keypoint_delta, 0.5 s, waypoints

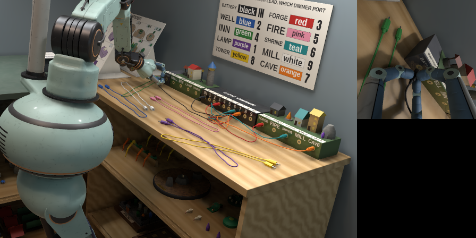R -17 505 1911, 72 49 49, 69 -44 -58, 9, tips 0 -15 132, 8 4 130, -12 8 133. Base. Camera 539, 4 34 94, 99 -11 0

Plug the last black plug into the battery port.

R505500504506496494493504505t500504498i498499499m507495495
